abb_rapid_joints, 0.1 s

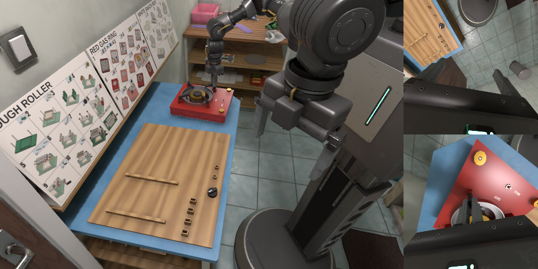R joints 80 105 -110 98 -59 -1 72, 194 -689 114, 0 0 -100, -18 98 0, 7. L joints 147 18 -114 120 -58 44 -148, 395 121 487, 0 0 -100, -31 95 0, 110. Torso joints 852. Base. Camera 621 331 779, -24 -69 -69, -94 33 0
T_ROB_R: MoveAbsJ [79.5,104.9,-110.5,97.5,-59.3,-1.2,71.7], vmax, fine, tool0;
T_ROB_R: g_MoveTo 7.2;
T_ROB_L: MoveAbsJ [146.5,18.1,-113.7,120.0,-57.8,44.2,-148.5], vmax, fine, tool0;
T_ROB_L: g_MoveTo 110.0;
Set_torso [852.4];
Set_base [0.0,0.0,0.0];

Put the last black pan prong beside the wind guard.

T_ROB_R: MoveAbsJ [79.4,104.7,-111.0,97.5,-58.5,-1.3,71.8], vmax, fine, tool0;
T_ROB_R: g_MoveTo 0.2;
T_ROB_L: MoveAbsJ [146.5,18.1,-113.7,119.9,-57.8,44.2,-148.6], vmax, fine, tool0;
Set_base [0.0,-0.1,0.0];
